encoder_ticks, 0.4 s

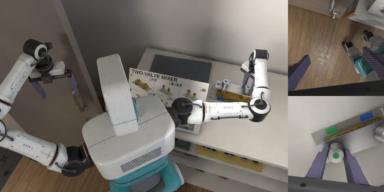R joints 95 119 -92 82 -93 92 41, 147 -719 108, 0 -1 -100, 98 21 0, 37. L joints 157 38 -113 96 -38 106 -144, 330 190 444, 0 0 -100, -34 -94 0, 128. Torso joints 396. Base. Camera -458 91 1337, 55 -19 -81, -43 -90 -8
3130,3402,999,2983,991,3090,2516,37,3832,2480,762,3144,1620,3256,405,128,396,0,0,2048

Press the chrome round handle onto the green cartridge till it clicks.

3131,3395,956,2969,999,3049,2510,0,3831,2481,762,3147,1620,3254,406,128,395,0,0,2048
